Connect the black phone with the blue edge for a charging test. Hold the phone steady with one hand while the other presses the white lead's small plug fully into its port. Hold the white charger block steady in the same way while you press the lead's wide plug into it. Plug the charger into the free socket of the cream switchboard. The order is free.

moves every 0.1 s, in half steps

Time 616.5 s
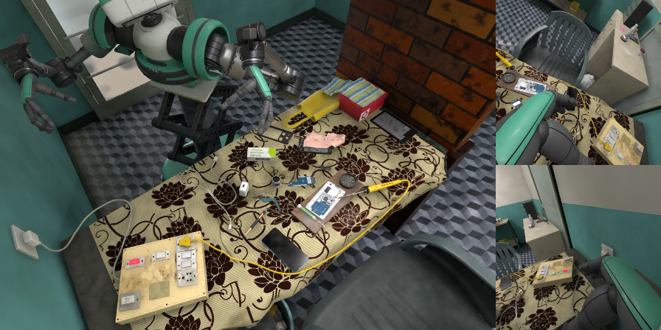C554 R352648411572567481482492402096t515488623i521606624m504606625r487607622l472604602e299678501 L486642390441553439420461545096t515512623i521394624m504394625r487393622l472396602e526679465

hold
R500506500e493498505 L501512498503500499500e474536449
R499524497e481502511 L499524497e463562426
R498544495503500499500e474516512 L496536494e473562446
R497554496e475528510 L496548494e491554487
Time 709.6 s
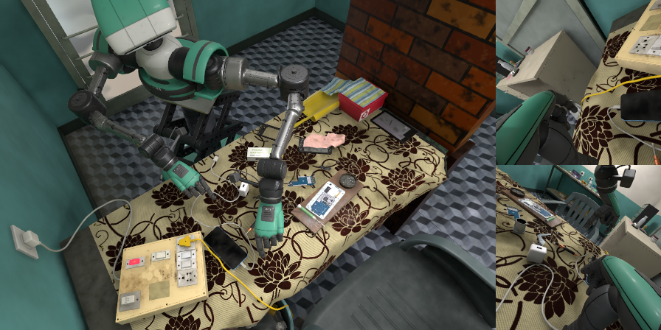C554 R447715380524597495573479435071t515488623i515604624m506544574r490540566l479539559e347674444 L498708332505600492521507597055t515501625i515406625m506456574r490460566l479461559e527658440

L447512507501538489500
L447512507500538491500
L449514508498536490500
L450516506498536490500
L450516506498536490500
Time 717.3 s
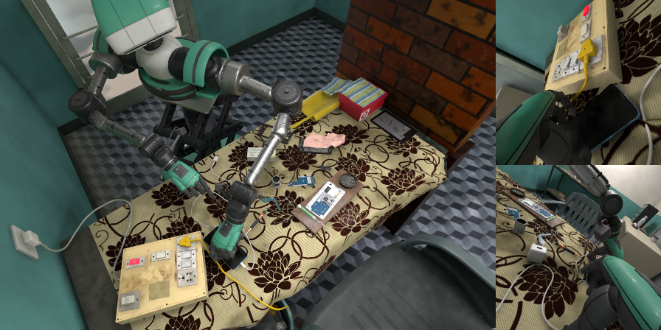C554 R447715380524597495573479435071t515488623i515604624m506544574r490540566l479539559e347674444 L470730333513598485570501571038t515489614i515418615m506456574r490460566l479461559e520664428

Lt500500499
hold
Lr500500501
Li499500500
hold
hold
hold
hold
Li500500501
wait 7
Lt500501502i500498502
Lt501506507i499492507
Lt500513510i500484510
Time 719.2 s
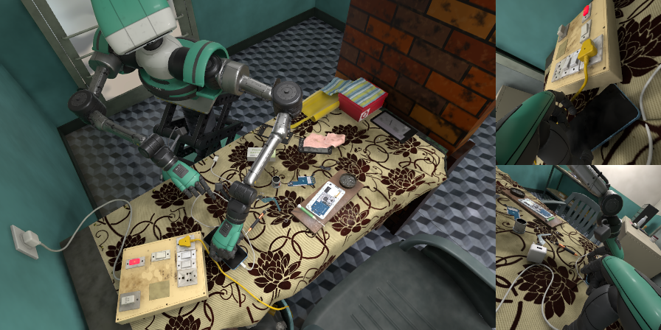C554 R447715380524597495573479435071t515488623i515604624m506544574r490540566l479539559e347674444 L470730333513598485570501571045t516493618i514411620m506456574r490460566l479461559e521664428

Lt499519508i500483507
Lt499516503i501487501
Lt502509500i501494499
Lt500503499i501496499
hold
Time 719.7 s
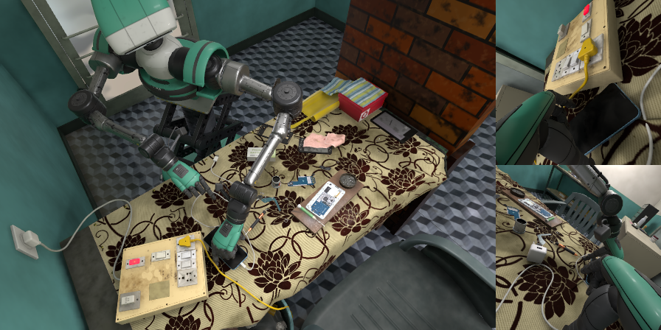C554 R447715380524597495573479435071t515488623i515604624m506544574r490540566l479539559e347674444 L470730333513598485570501571071t516512623i515395624m506456574r490460566l479461559e521664428

Lt499501500
Li501499500
hold
hold
L498500499t500494501i501504501
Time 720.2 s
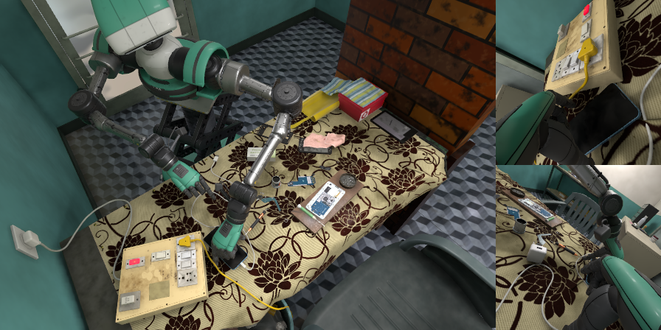C554 R447715380524597495573479435071t515488623i515604624m506544574r490540566l479539559e347674444 L470730333513598485570501571072t515512623i515395624m506456574r490460566l479461559e520664428

L496500498t500489502i500509502
Lt500485501i500511501
Li500513501
Li500511500
Li500509500
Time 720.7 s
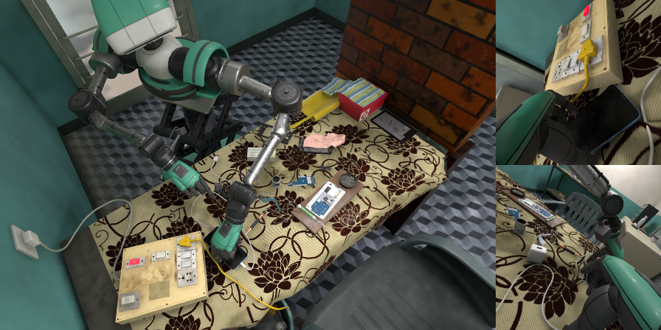C554 R447715380524597495573479435071t515488623i515604624m506544574r490540566l479539559e347674444 L470730333513598485570501571049t515497626i515412626m506456574r490460566l479461559e520664427

Lt500496498i500503499
Li500499500
Lt500499500i500501500
Lt500494500i500507500r500500499
Lt501489500i501512499m500500497r500500497l500500498
Lt501485500i501515499
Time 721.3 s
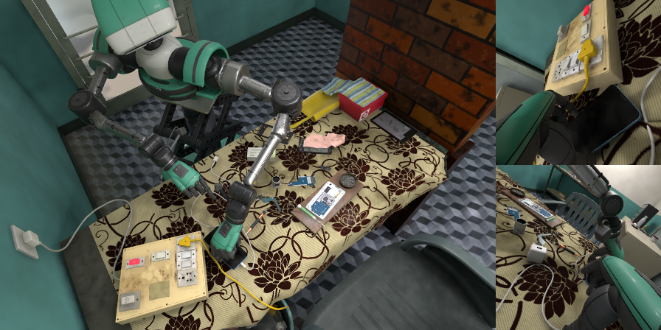C554 R447715380524597495573479435071t515488623i515604624m506544574r490540566l479539559e347674444 L470730333513598485570501571044t515495624i515416625m506456574r490460566l479461559e520664427

Lt501485500i501515499m500500497r500500497l501500497
Lm500500497r500500497
Lt500492500i500508500m500500497r500500497l501499498
Lm500500497r500500497l500500498
hold
Li501509500r500499499l500499499
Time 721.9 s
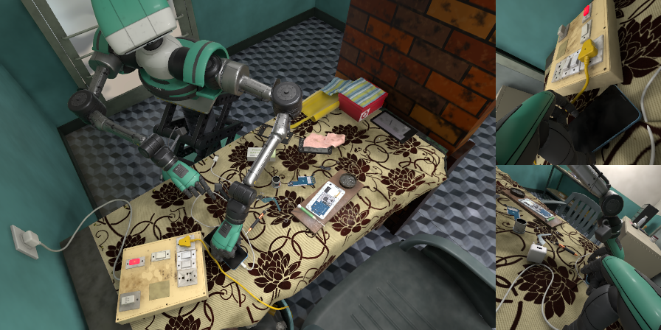C554 R447715380524597495573479435071t515488623i515604624m506544574r490540566l479539559e347674444 L470730333513598485570501571043t515494624i514416625m506456567r490459560l479460554e520664427

hold
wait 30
L513500488
L528500476501498498500
L542500465501494498500
L548500462500492500500
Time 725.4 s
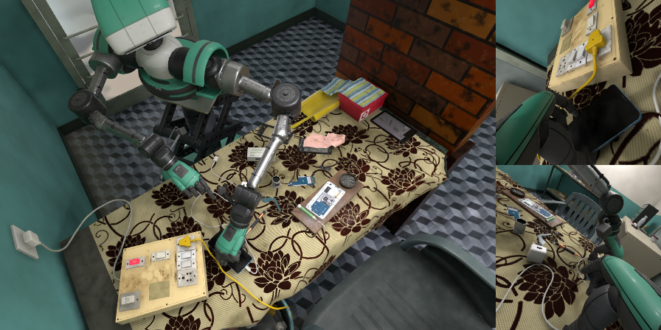C554 R447715380524597495573479435071t515488623i515604624m506544574r490540566l479539559e347674444 L474730329514598486569501572043t515494624i515416626m506456567r490459560l479459554e519664426

L556500461500492500500
L558498464500494500500
L562498471500492500500
L564500476498490499500
L564498483498490499500
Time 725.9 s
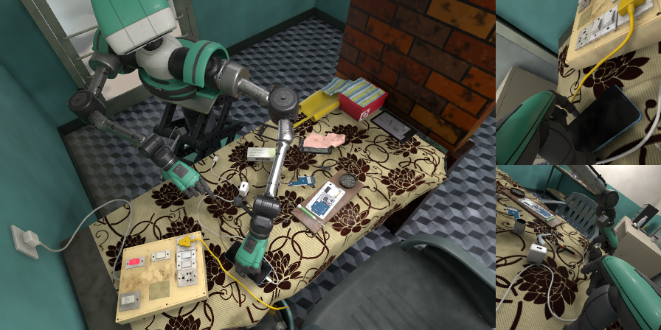C554 R447715380524597495573479435071t515488623i515604624m506544574r490540566l479539559e347674444 L490730320514598487564501577043t515494624i515416626m506456567r490459560l479459554e517666423

L567498491501490498500
L568500503501490498500
L564500514500490500500
L559498525498490499500
L555498530500492500500
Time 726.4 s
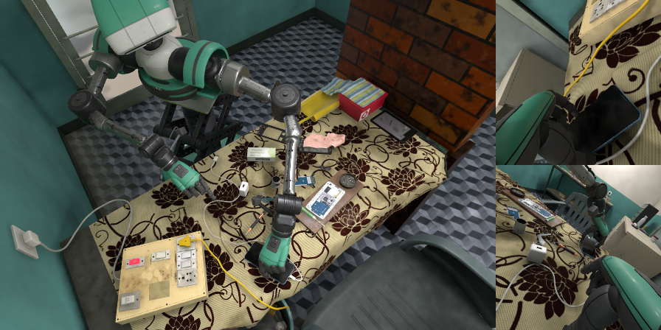C554 R447715380524597495573479435071t515488623i515604624m506544574r490540566l479539559e347674444 L506730321516598488557501582043t515494624i515417626m506456567r490459560l479459554e520664427

L540500527500494500500
L526500520m500500501
L511500510501498498500
L503500504
hold
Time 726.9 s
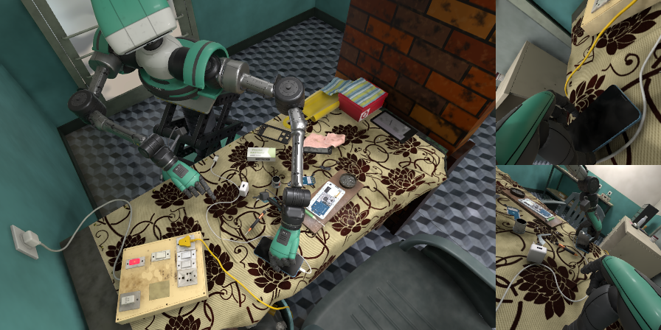C554 R447715380524597495573479435071t515488623i515604624m506544574r490540566l479539559e347674444 L512730325516598488554501584042t515493624i515417626m506456568r490459560l479459554e522662431

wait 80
Lt501495500i501504500m500500501r500500502l500500502
Lt500500501i500498500m500500504r500502503
Lt500503500i500493500m500500506r500502504l501502503
Lt500504500i500493500l501502503
Li500494500r500500502l500501503
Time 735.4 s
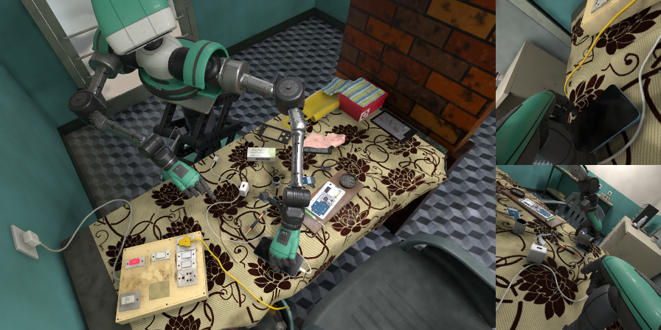C554 R447715380524597495573479435071t515488623i515604624m506544574r490540566l479539559e347674444 L512730325517598488554501584048t515496625i515411626m506456574r490461564l479461557e522662431

L500498500t500502500i500498500
Lr500499501
Li500501500r500499501l500500501
hold
L500496500
L500484500
L497472496
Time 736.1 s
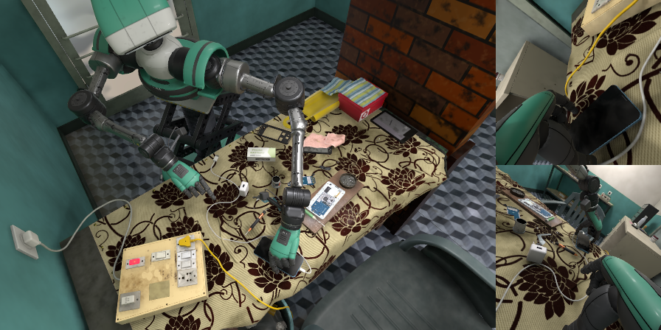C554 R447715380524597495573479435071t515488623i515604624m506544574r490540566l479539559e347674444 L512728325517598488554501584050t515498625i515409626m506456574r491460566l479461560e522662431

L488464487497500496500
L476464477496500494500
L461476462494502490500
L449492450490504484500
L444500443489504481500
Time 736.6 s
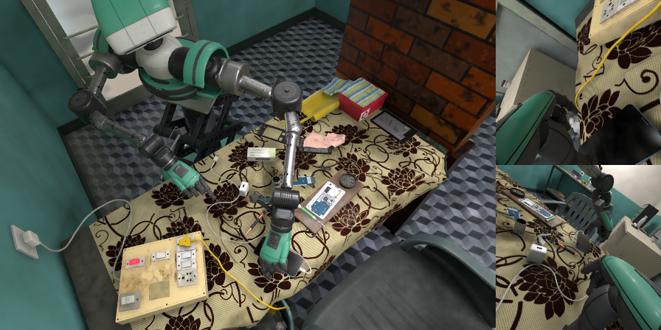C554 R447715380524597495573479435071t515488623i515604624m506544574r490540566l479539559e347674444 L505722318523596484555501583050t515498625i515409626m506456574r491460566l479461560e519664426

L442500442489502481500
L441500444488502483500
L445500445488504483500
L451506451490504484500
L462514459491502487500
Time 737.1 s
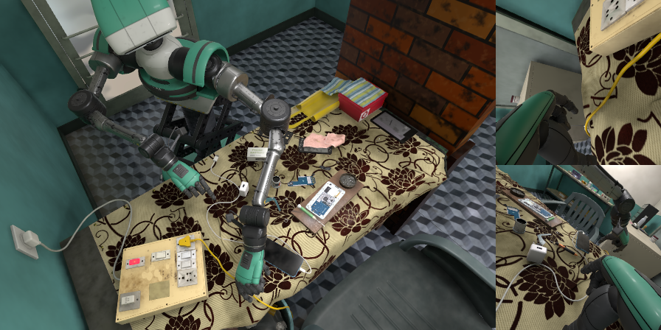C554 R447715380524597495573479435071t515488623i515604624m506544574r490540566l479539559e347674444 L492723303537589475558499582050t515498625i515409626m506456574r491460566l479461560e509670414

L480524472
L496528485497500496500
L505528494
L504522496
L504512497
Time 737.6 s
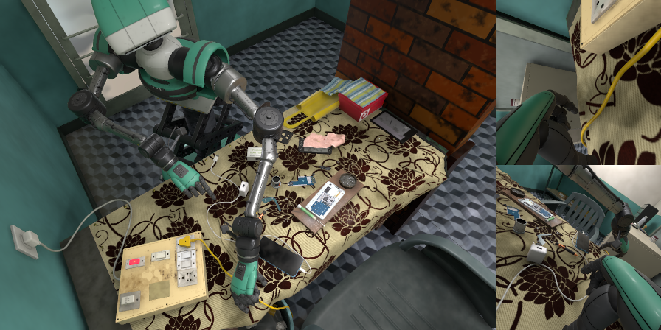C554 R447715380524597495573479435071t515488623i515604624m506544574r490540566l479539559e347674444 L490729298540587473558499582050t515498625i515409626m506456574r490460566l479461560e504673411

hold
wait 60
Lt500499500i500501500
Lt500496500i500504500
hold
Lt500496500i500504500
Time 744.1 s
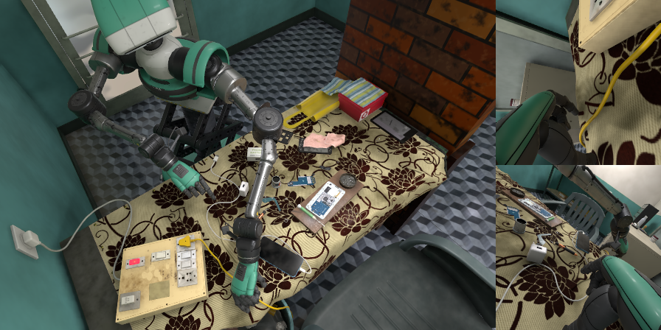C554 R447715380524597495573479435071t515488623i515604624m506544574r490540566l479539559e347674444 L490730298540587472558499582045t515494625i515413626m506456574r491460566l479461560e504674411

Lt500496500i500504500
Li500504500
Lt500497500i500504500
Lt500497500i500504500
Lt500497500i500505500
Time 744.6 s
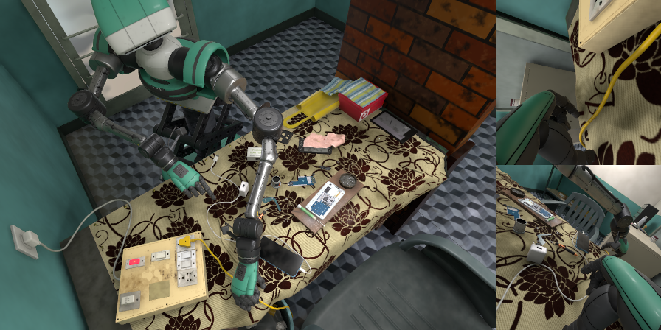C554 R447715380524597495573479435071t515488623i515604624m506544574r490540566l479539559e347674444 L490730298540587472558499582037t515490625i515419626m506456574r490460566l479461560e504674411

Lt500497500i500505500
Lt500497500i500505500
Lt500496500i500506500
Lt500496500i500506500
Lt500496500i500506500
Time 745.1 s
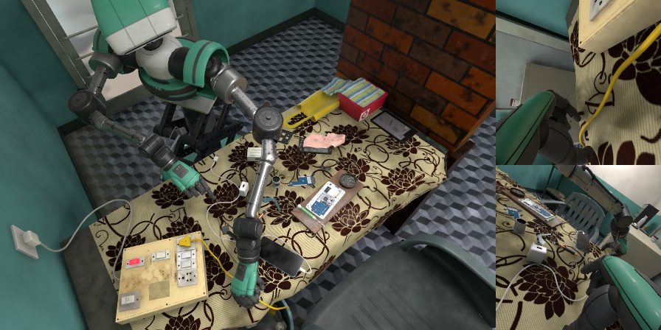C554 R447715380524597495573479435071t515488623i515604624m506544574r490540566l479539559e347674444 L490730298540587472558499582028t515485625i515428626m506456574r490460566l479461560e504674411

Lt500496500i500506500
Lt500495500i500506500
Lt500495500i500506500
Lt500495500i500506500
Lt500495500i500506500
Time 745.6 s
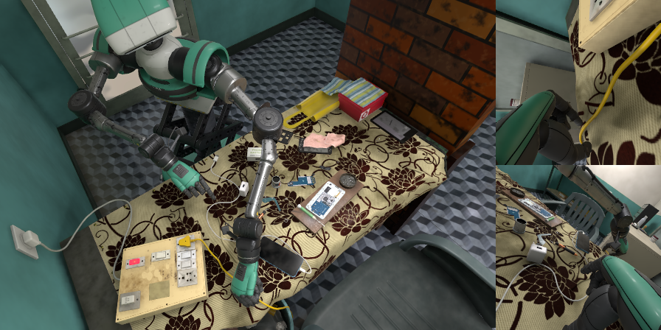C554 R447715380524597495573479435071t515488623i515604624m506544574r490540566l479539559e347674444 L490730298540587472558499582017t515478625i515437626m506456574r491460566l479461560e504674411

Lt500495500i501506500
Lt500494500i501507500
Lt500494500i501507500
Lt500494500i501507500
Lt500494500i501507499
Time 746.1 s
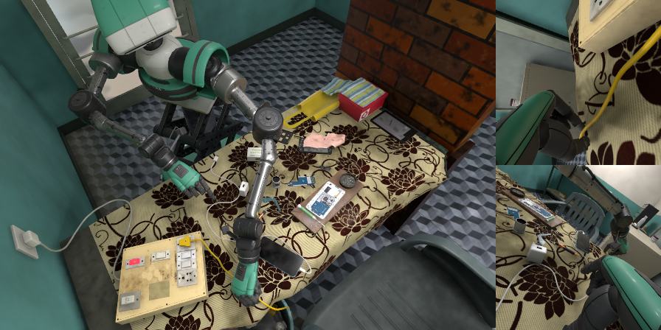C554 R447715380524597495573479435071t515488623i515604624m506544574r490540566l479539559e347674444 L490730298540587472558499582003t515469625i516446626m506456574r490460566l479461560e504674411

Lt500494500i501507499
Lt500494500i501506499
Lt500494500
Lt500493499
Lt500495499i500504499
Lt501487496i502512496m500500498r500500499l500500498
Lt501480493i503519492m500500497r500500497l501500497
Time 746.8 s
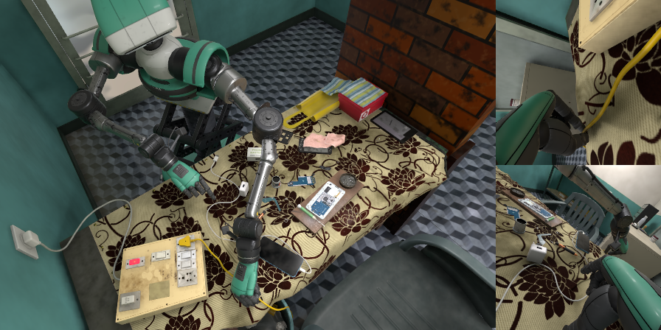C554 R447715380524597495573479435071t515488623i515604624m506544574r490540566l479539559e347674444 L490730298540587472558499582000t515464625i517448626m506456574r491460565l479461559e504674411

Lt502477491i504523490m500500497
Lm500500497r500500497l501499497
Lm500500497r500500497
Lm500500497l500500498
Lm500500497r499500497l500500498
Lm500500497l500500498
Lm500500497r500499497l500499498
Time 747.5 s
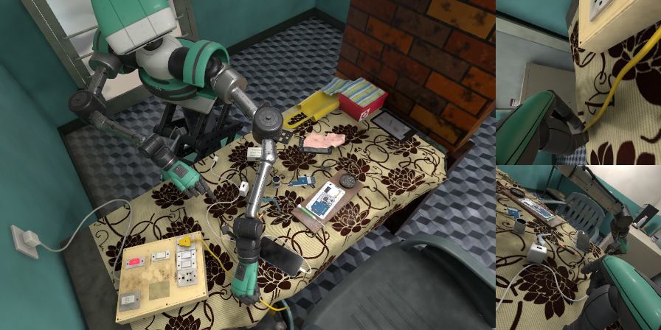C554 R447715380524597495573479435071t515488623i515604624m506544574r490540566l479539559e347674444 L490730298540587472558499581000t515464625i516448626m507456566r490460559l479460553e504674411

Lm500500497l500499498
Lm500500497r500499498
Lm500499498r499499499l500499499
Lr499499499l500499499
Lr500499499
Lr500499499
Lr500499499
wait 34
L501484503
L503468504
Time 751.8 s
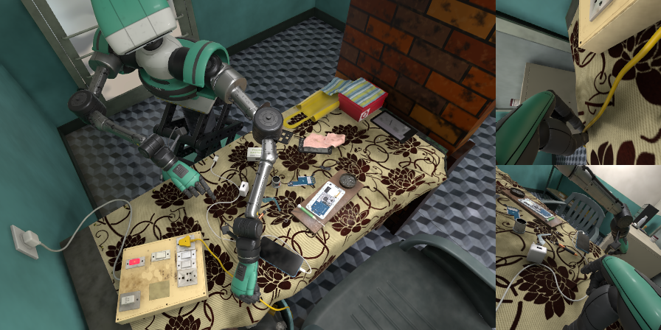C554 R447715380524597495573479435071t515488623i515604624m506544574r490540566l479539559e347674444 L490729298540587472558499582000t515464625i516448626m506455563r490457556l478458551e504673411

L503456504
L501452503
L501452503
L501452503
L503452504e507480504
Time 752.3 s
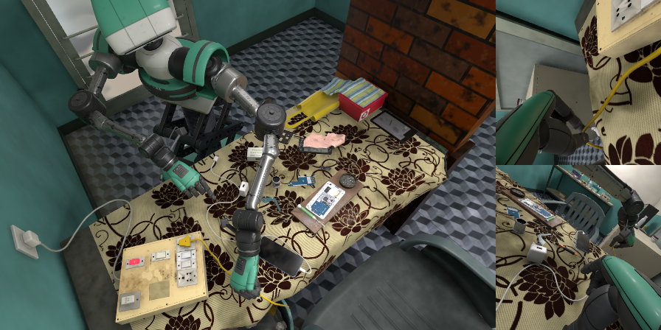C554 R447715380524597495573479435071t515488623i515604624m506544574r490540566l479539559e347674444 L491718299540587472558499581000t515464625i516448626m506455563r490457556l478458551e506670412

L503452504
L503452504
L501452503
L503454504
L503454504
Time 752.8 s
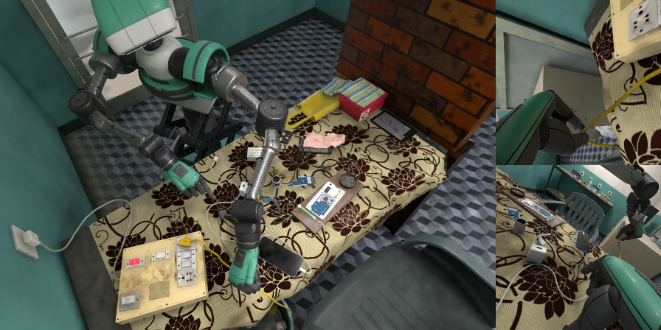C554 R447715380524597495573479435071t515488623i515604624m506544574r490540566l479539559e347674444 L491706299540587472558499581000t515464625i516448626m506455563r490457556l478458551e507667412

L504460502
L504470502
L504484502
L504492500
hold
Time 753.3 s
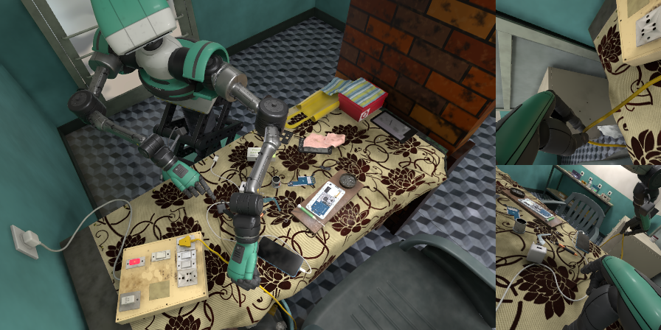C554 R447715380524597495573479435071t515488623i515604624m506544574r490540566l479539559e347674444 L491700300540587472558499581000t515464625i516448626m506455563r490457556l478458551e507665412

hold
hold
hold
hold
hold
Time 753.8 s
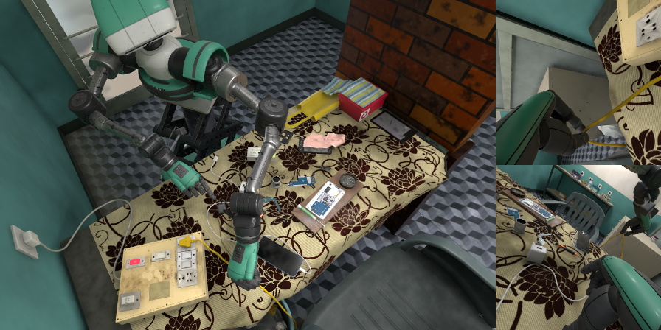C554 R447715380524597495573479435071t515488623i515604624m506544574r490540566l479539559e347674444 L491700300540587472558499581000t515464625i516448626m506455563r490457556l478458551e507665412

hold
hold
hold
hold
hold
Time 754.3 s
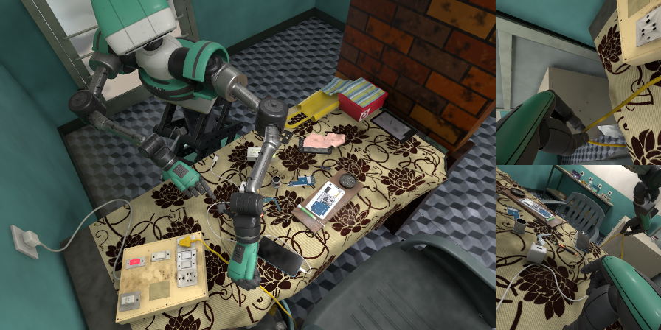C554 R447715380524597495573479435071t515488623i515604624m506544574r490540566l479539559e347674444 L491700300540587472558499581000t515464625i516448626m506455563r490457556l478458551e507665412

hold
hold
hold
hold
hold
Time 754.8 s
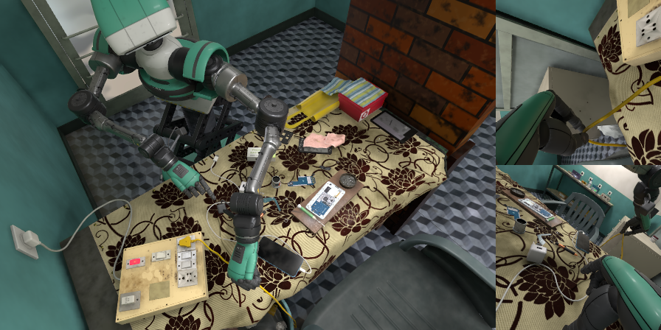C554 R447715380524597495573479435071t515488623i515604624m506544574r490540566l479539559e347674444 L491700300540587472558499581000t515464625i516448626m506455563r490457556l478458551e507665412

hold
hold
hold
hold
hold
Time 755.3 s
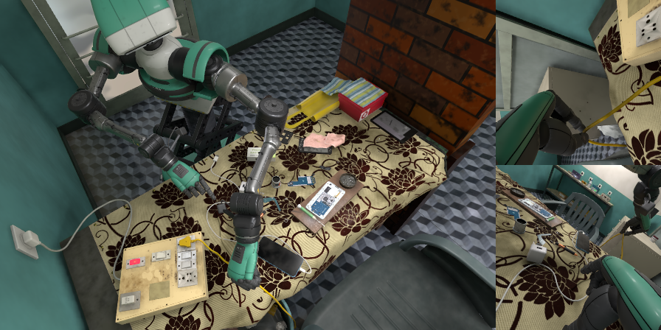C554 R447715380524597495573479435071t515488623i515604624m506544574r490540566l479539559e347674444 L491700300540587472558499581000t515464625i516448626m506455563r490457556l478458551e507665412

hold
hold
hold
hold
hold
